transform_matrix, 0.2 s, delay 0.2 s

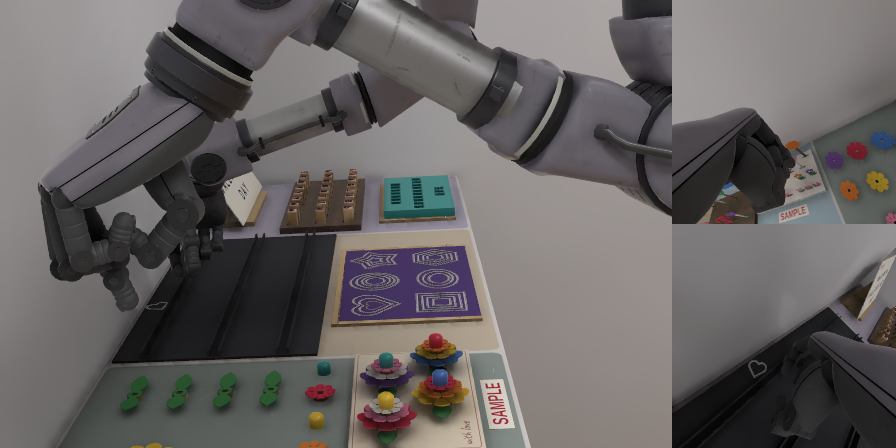R 400 -417 39, 6 31 -95, 19 -94 -29, 17, tips 15 24 109, 23 68 110, 5 44 74, -11 40 66, -27 37 59. L 394 281 283, 0 0 -100, -100 0 0, 0, tips 21 -44 80, 20 -47 125, 5 -44 74, -11 -40 66, -27 -37 59. Base. Camera 315 870 500, -9 -95 -30, -99 12 -7
right matrix: 0.980 0.191 0.057 0.400 0.164 -0.937 0.309 -0.417 0.113 -0.293 -0.949 0.039; gripper: 0.017; thumb: 0.015 0.024 0.109; index: 0.023 0.068 0.110; middle: 0.005 0.044 0.074; ring: -0.011 0.040 0.066; little: -0.027 0.037 0.059
left matrix: 0.001 -1.000 0.000 0.394 -1.000 -0.001 0.000 0.281 0.000 0.000 -1.000 0.283; gripper: 0.000; thumb: 0.021 -0.044 0.080; index: 0.020 -0.047 0.125; middle: 0.005 -0.044 0.074; ring: -0.011 -0.040 0.066; little: -0.027 -0.037 0.059
base: 0.000 0.000 0.000

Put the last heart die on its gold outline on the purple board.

right matrix: 0.905 -0.269 0.331 0.417 -0.287 -0.958 0.006 -0.420 0.315 -0.101 -0.944 0.026
left matrix: 0.001 -1.000 0.000 0.394 -1.000 -0.001 -0.001 0.281 0.001 0.000 -1.000 0.283; index: 0.020 -0.047 0.124
